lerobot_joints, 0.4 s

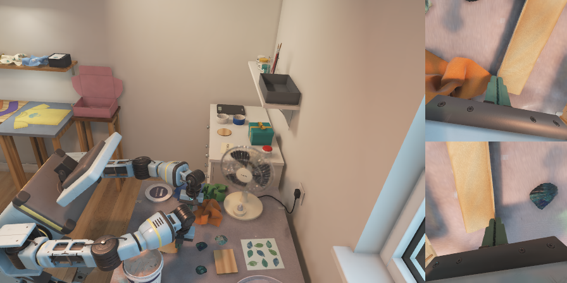R joints 141 10 -92 48 -72 98 -50, 669 -85 38, -13 12 -98, 99 0 -13, 2. L joints 139 5 -83 35 -82 103 -58, 693 106 42, -14 -12 -98, -99 1 14, 2. Torso joints 165. Base. Camera 786 -988 1129, 0 86 -52, 100 3 6
{"right_j1.pos": 141.5, "right_j2.pos": 9.6, "right_j3.pos": -92.0, "right_j4.pos": 48.2, "right_j5.pos": -72.1, "right_j6.pos": 98.0, "right_j7.pos": -49.6, "right_grip.pos": 2, "left_j1.pos": 138.7, "left_j2.pos": 5.4, "left_j3.pos": -83.4, "left_j4.pos": 34.8, "left_j5.pos": -81.8, "left_j6.pos": 103.5, "left_j7.pos": -58.2, "left_grip.pos": 2, "t1.pos": 164.9, "forward.pos": 0.0, "left.pos": 0.0, "turn_left.pos": 0.0}

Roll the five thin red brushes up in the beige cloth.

{"right_j1.pos": 140.5, "right_j2.pos": 10.1, "right_j3.pos": -92.3, "right_j4.pos": 49.0, "right_j5.pos": -72.6, "right_j6.pos": 97.0, "right_j7.pos": -49.4, "right_grip.pos": 4, "left_j1.pos": 137.4, "left_j2.pos": 6.0, "left_j3.pos": -83.7, "left_j4.pos": 36.3, "left_j5.pos": -82.2, "left_j6.pos": 102.2, "left_j7.pos": -57.6, "left_grip.pos": 3, "t1.pos": 164.9, "forward.pos": -0.1, "left.pos": 0.0, "turn_left.pos": 0.0}
